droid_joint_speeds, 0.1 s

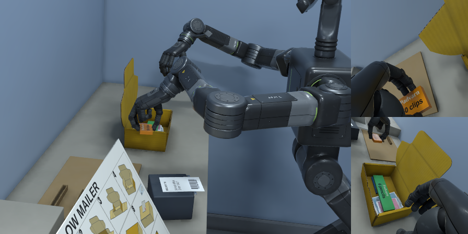R joints 65 67 -41 92 109 -74 -26, 491 -318 1022, -2 24 -97, 66 73 17, 39, tips 15 20 125, 21 74 125, 4 74 125, -12 75 121, -28 77 109. L joints 92 29 -86 101 50 -89 82, 550 88 961, 4 1 -100, -98 -18 -4, 35, tips 15 -19 124, 24 -69 125, 6 -69 125, -10 -42 56, -22 -41 51. Torso joints 262. Base. Camera 404 1346 1502, 4 -93 -37, -99 -7 8

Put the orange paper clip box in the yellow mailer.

[-0.01, 0.00, 0.00, 0.00, 0.00, 0.01, -0.01, 0.59, 0.000, 0.000, 0.000, 0.000, 0.000, 0.000, 0.000, 0.000, 0.000, 0.000, 0.000, 0.000, 0.000, 0.000, 0.000, -0.01, -0.64, -0.05, -0.44, -0.04, -0.05, 0.07, 0.79, 0.000, 0.000, 0.000, 0.000, 0.000, 0.000, 0.000, 0.000, 0.000, 0.000, 0.000, 0.000, 0.000, 0.000, 0.000, 0.005, 0.000, 0.000, 0.00]
